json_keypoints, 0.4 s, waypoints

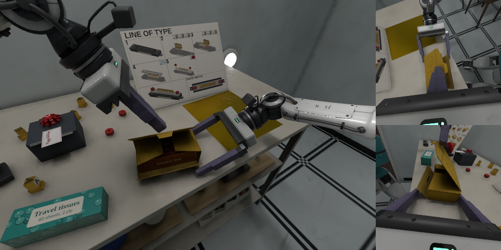R 472 -13 19, -25 85 -47, 96 28 0, 128. L 438 69 152, 14 -48 -87, -96 -28 0, 0. Base. Camera 154 1 397, 76 1 -65, 1 -100 0
{"right": {"points": [501.7, -114.8, 74.7, 400.8, -34.1, 18.7, 542.4, 7.9, 18.7]}, "left": {"points": [421.3, 125.9, 256.5, 427.9, 65.7, 152.4, 447.1, 71.3, 152.3]}, "base": [0.0, 0.0, 0.000]}

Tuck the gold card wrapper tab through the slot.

{"right": {"points": [508.1, -108.9, 74.7, 421.5, -23.9, 18.7, 534.3, 9.6, 18.7]}, "left": {"points": [421.2, 125.8, 256.3, 427.3, 65.5, 152.2, 447.4, 71.4, 152.1]}, "base": [-0.1, 0.0, 0.000]}
